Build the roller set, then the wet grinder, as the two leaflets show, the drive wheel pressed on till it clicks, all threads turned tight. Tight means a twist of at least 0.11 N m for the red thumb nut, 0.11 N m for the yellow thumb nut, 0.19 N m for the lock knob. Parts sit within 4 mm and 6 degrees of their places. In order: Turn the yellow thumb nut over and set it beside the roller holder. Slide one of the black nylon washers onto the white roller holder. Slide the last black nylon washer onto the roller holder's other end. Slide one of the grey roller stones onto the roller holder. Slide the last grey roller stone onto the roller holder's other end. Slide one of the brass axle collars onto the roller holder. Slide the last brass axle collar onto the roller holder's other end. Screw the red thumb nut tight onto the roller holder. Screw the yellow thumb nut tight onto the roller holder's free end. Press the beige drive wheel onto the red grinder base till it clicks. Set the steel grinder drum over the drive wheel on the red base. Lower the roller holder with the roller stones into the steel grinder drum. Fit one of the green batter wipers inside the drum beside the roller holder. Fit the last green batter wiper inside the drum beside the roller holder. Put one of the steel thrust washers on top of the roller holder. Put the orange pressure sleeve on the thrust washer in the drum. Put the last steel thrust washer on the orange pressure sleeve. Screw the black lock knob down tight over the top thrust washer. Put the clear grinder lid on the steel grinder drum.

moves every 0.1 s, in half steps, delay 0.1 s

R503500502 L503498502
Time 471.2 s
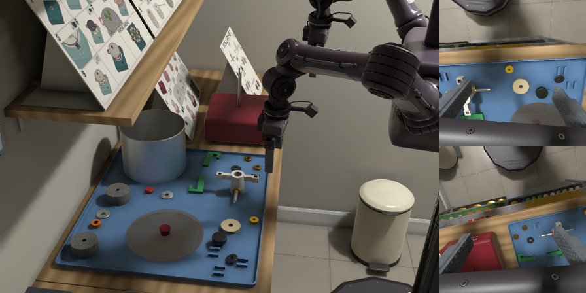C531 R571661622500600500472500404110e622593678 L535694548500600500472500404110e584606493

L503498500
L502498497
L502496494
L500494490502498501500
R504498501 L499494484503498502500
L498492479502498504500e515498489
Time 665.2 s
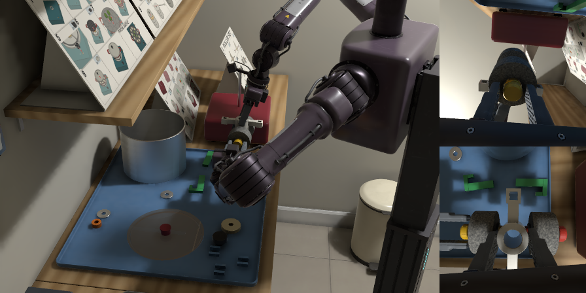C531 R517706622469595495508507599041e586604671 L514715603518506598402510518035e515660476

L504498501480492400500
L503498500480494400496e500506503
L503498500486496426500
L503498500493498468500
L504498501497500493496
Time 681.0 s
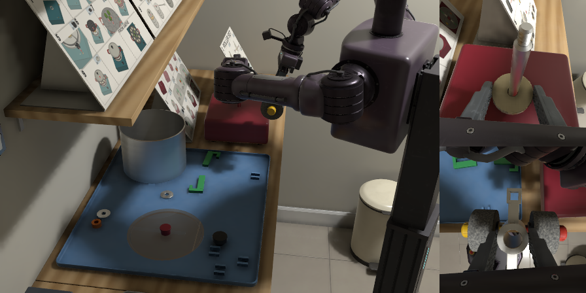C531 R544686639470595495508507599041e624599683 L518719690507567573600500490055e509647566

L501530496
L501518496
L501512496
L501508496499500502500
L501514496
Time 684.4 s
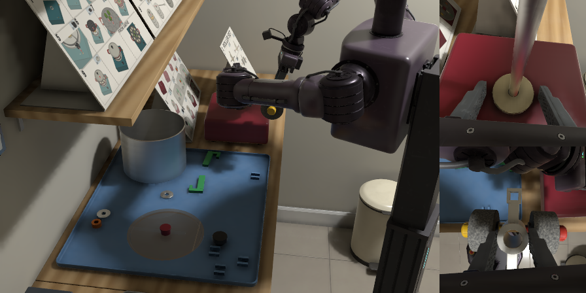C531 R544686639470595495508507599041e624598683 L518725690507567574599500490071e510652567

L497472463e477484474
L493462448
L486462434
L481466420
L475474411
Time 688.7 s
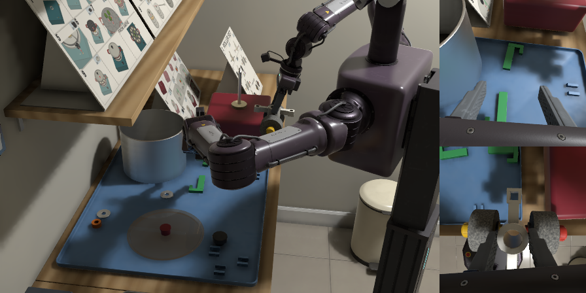C531 R544704638470595496508507599041e623617683 L489721601507567574600500490071e507653480

hold
hold
hold
L508492503497494500500
L516482509494486498500
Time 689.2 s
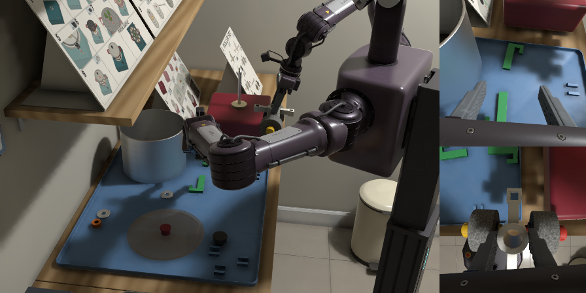C531 R544704639470595496508507599041e623616683 L489721601507567573600500491071e507652480

L529466518488476496500
L540456526485464494476
L548444532485454494500
L549438535483446496500
L531444536485440497500e464432617
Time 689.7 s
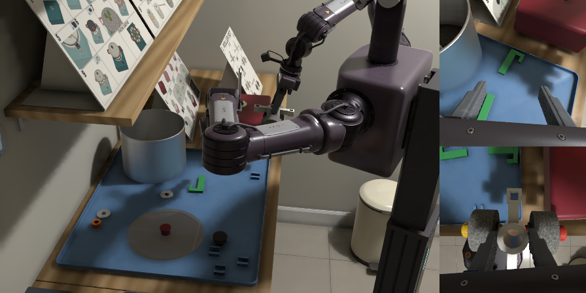C531 R544704638470595496508507599041e623617683 L499710607488576564597496523071e504648487

L505456538488438499500
L472472536491438499500
L442490533494438501500
L419504528497438505500e503476606
L409512524498440506500e515466599
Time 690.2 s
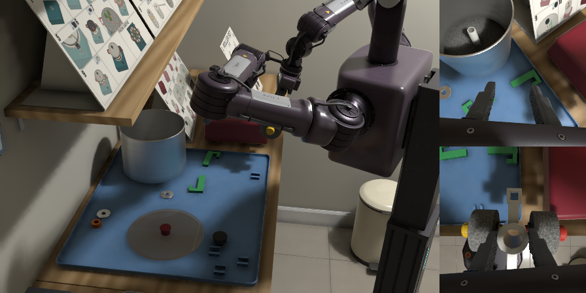C531 R544704639470595495508507599041e624617683 L494702617460581543572499569047e497633519

L413512519500448507500e523462588
L422510516503454510500e522480577
L429510513506458509500e519496570
L433512511504460508500e522500569
L433510511505462511500e524508573
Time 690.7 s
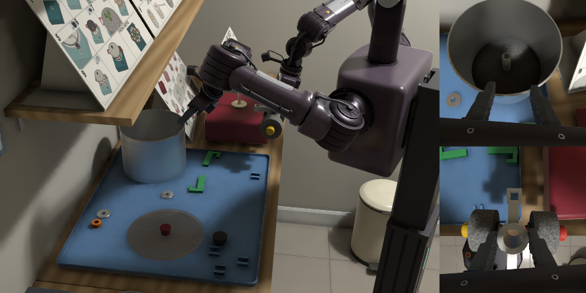C531 R544704639470595495508507599041e624617683 L471705623439577519532502595047e502626542

L435510512505464513500
L451508510505472511500
L470504504504482505500
L488500496502492504500
hold
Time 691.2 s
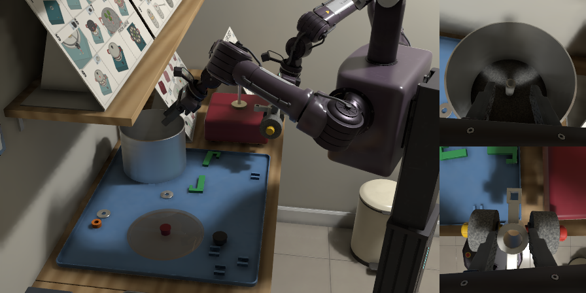C531 R544704639470595495508507599041e624617683 L455708627429571502502500600047e507630557

hold
hold
L501500498
hold
hold
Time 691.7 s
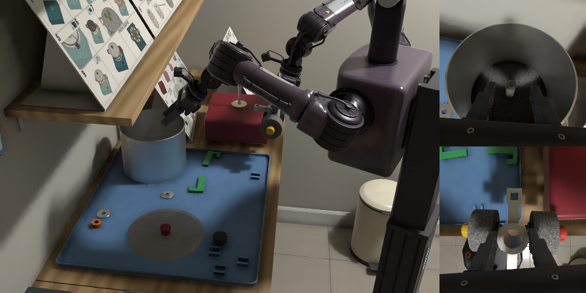C531 R544704639470595495508507599041e624617683 L455708627429570502502500600047e507630557

hold
L499504494501500496500
L496512495500500490500
L491528496500500483500
L483544496500500476500
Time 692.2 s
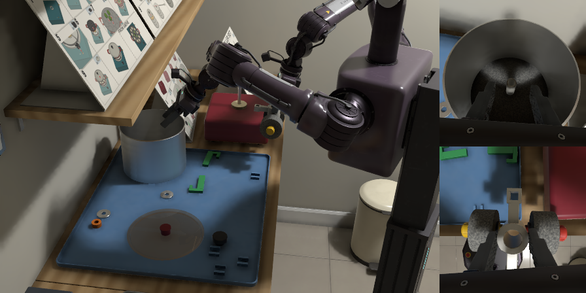C531 R544704639470595495508507599041e624617683 L455710627433574502503500600047e506631557

L478554497499500467500
L475558497498500464500
L480554498499500470500
L482546497502500477500
L488538496502500484500
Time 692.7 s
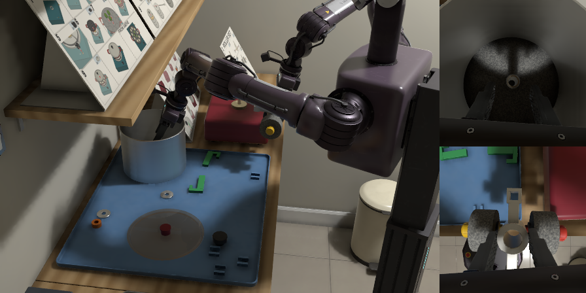C531 R544704639470595495508507599041e624617683 L448725627457590501502500600047e505641559

L492532494501502488500
L493524495500502493500
L495518497499500494500
L500514497
L501506496501500498500
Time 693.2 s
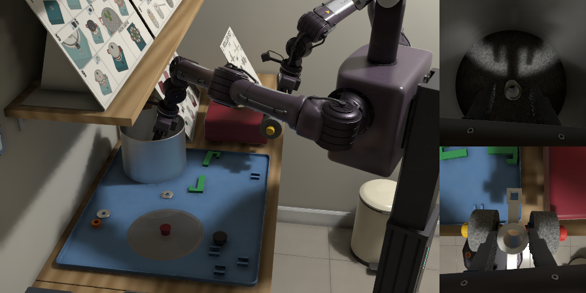C531 R544704639470595495508507599041e624617683 L445733627465594501503500600047e506648563

L502502494501500498500
hold
L503498495
L503498495500500500460
L503498495500500500460
L503498495500500500460
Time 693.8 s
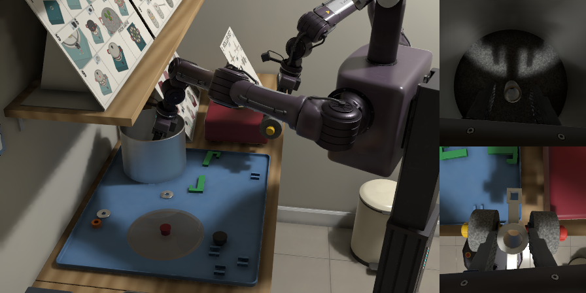C531 R544704639470595495508507599041e624617683 L445734627466594501503500600047e507649564

hold
L503498495500500500468
hold
hold
hold
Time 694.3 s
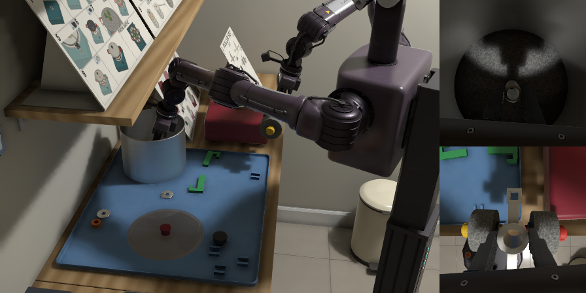C531 R544704639470595495508507599041e624617683 L445734627466594501503500600022e507650564

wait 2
R504486501 L505490496
R505478506 L509482494
R507464515 L523474492
R509450521 L541464490
R514438529 L562460485
R516432533e535494496 L575464485
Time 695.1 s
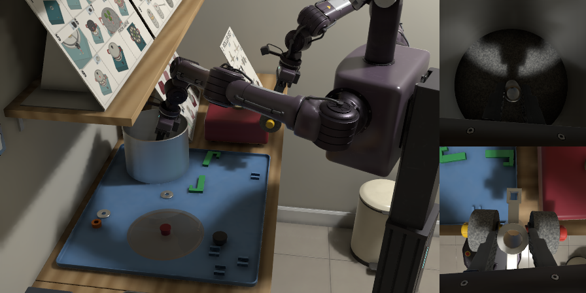C531 R544700642470595495508507599041e629617683 L448734626467594501503500600021e504646560

R514436532e529494494 L579458485
R510446527e518496496 L574462486e498478486
R506462516e507498497 L564466489e500480490
R501474508e501498498 L563470488e503474495
R503486502e496498499 L566460486e510456500
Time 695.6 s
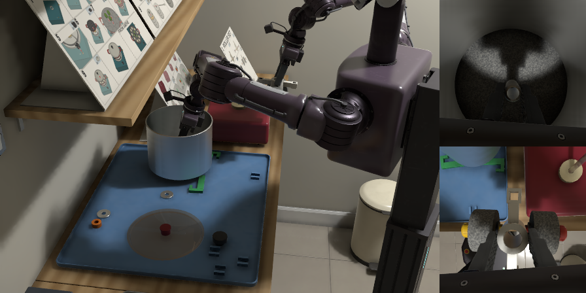C531 R546685651470595495508507599041e638616682 L469728623467594501503500600021e502640552

R505490496e496498499 L575452485e518442503
Re493498500 L582450485e524436507
L584452486e529438508
L580454484e530444509
L575454485e533448509
